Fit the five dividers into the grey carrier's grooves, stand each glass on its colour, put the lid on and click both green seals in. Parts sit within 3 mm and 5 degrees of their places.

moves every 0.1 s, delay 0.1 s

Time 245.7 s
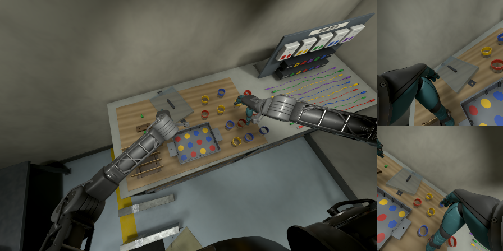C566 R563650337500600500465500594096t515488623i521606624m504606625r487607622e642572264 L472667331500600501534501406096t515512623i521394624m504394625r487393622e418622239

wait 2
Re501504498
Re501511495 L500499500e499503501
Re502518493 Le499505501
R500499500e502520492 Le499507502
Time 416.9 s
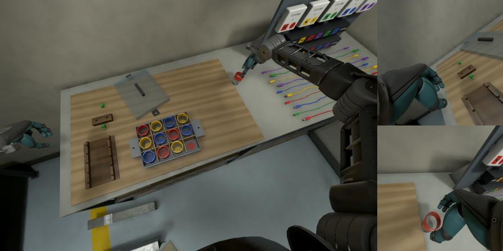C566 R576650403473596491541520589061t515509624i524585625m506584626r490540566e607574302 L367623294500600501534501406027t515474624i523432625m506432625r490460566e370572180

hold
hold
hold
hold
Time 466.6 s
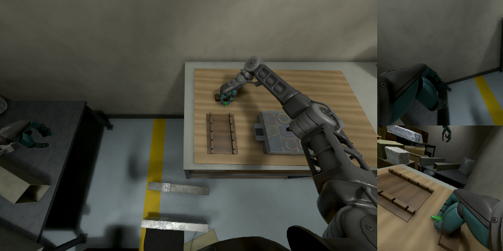C566 R550667362503596472400500491004t515534624i516560625m506544563r490542556e596602299 L367622294500600501534501406027t515474624i523432625m506432625r490460566e370571180

Re492515494
Re491515495
R500501499e490514495
Re489514495
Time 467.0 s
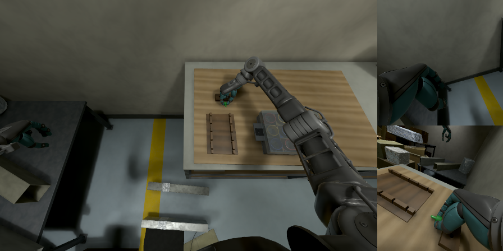C566 R550667362503596472400500491004t515533624i516560625m506544563r490542556e594606297 L367622294500600501534501406027t515474624i523432625m506432625r490460566e370571180

Re488513495
R500500499e489512496
R500489498e497507496
R501478496501500500500
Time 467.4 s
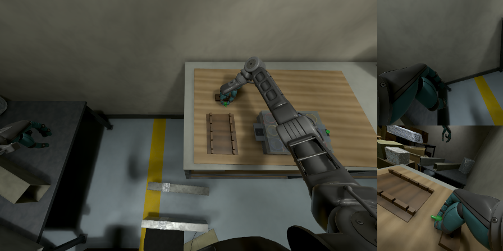C566 R550666362502596472400500492004t515534624i516560625m506544563r490542556e590612295 L367623294500600501534501406027t515474624i523432625m506432625r490460566e370571180

R506474494505504500500
R509479490510509499500
R510487485513512499500
R509491483515513500500
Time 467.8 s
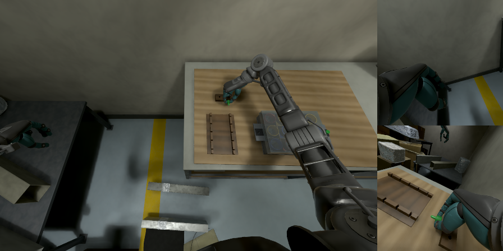C566 R553658358502599483400502501004t515534624i516560625m506544563r490542556e602616286 L367623294500600501534501406027t515474624i523432625m506432625r490460566e370571180

R510494483515514500500
R511494482515514499500
R511495482515514498500
R510494482515513496500
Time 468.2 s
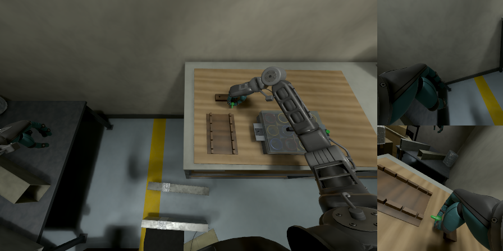C566 R557655352502600504402501521004t515534624i516560625m506544563r490542556e617619269 L367623294500600501534501406027t515474624i523432625m506432625r490460566e370571180

R509495483514513495500e522502461
R509495483514513495500
R509496482514513495500
R509496482515513495500
